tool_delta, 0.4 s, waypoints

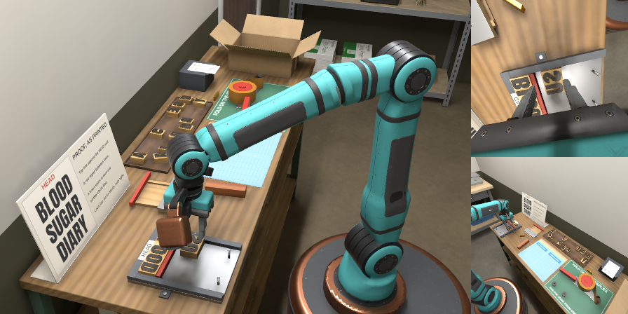R -94 873 937, 0 100 0, 96 0 -27, 53. Camera 942, 1 57 82, 100 -2 0

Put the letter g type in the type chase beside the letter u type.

R618450485500500500502
